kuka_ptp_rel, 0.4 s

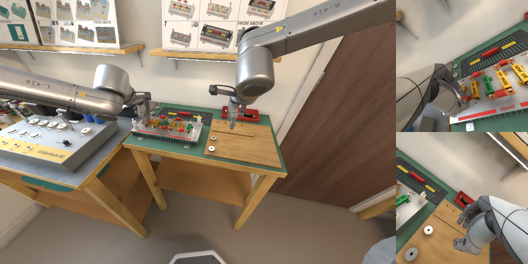R joints 132 64 -116 120 -96 66 -82, 533 -169 123, 0 0 -100, 95 -31 0, 32, tips 15 27 134, 26 75 135, 7 75 135, -11 44 71. L joints 115 68 -115 127 61 -54 92, 628 178 82, 0 1 -100, -100 4 0, 0, tips 17 -40 134, 17 -64 135, 7 -47 74, -11 -44 66. Torso joints 564. Base. Head -5 41. Camera 139 -7 421, 75 -6 -65, -8 -100 0

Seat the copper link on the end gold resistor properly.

R: PTP_REL {A1 0.06, A2 0.06, A3 0.02, A4 -0.07, A5 0.12, A6 0.03, A7 -0.17}
R: GRIP(31.9)
L: PTP_REL {A1 0.76, A2 2.79, A3 -0.15, A4 -0.28, A5 3.11, A6 8.12, A7 -14.53}
L: GRIP(0.3)
L: SET_middle({middle_x 0.1, middle_y -0.3, middle_z -4.5})
L: SET_ring({ring_x 0.0, ring_y -1.4, ring_z -4.9})
SET_torso({t1 -0.9})
